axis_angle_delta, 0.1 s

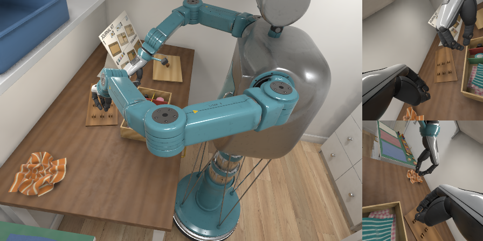R 505 -47 238, -1 0 -100, 79 62 -1, 3, tips 15 38 124, 21 56 125, 4 56 125. L 572 111 239, 0 -1 -100, -82 58 -1, 3, tips 15 -38 124, 21 -55 126, 4 -56 125. Base. Camera 281 734 853, -1 -72 -70, -98 -13 14

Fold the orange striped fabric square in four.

right position: 3.1 0.7 1.2; rotation: -0.02 -0.02 -1.00 7.6; gripper: 0.3; thumb: 0.0 0.0 0.0; index: 0.0 0.0 0.0; middle: 0.0 -0.1 -0.1
left position: 1.4 1.2 1.2; rotation: 0.00 0.01 1.00 7.5; thumb: 0.0 0.0 0.0; index: 0.0 0.0 0.0; middle: 0.0 0.0 0.0
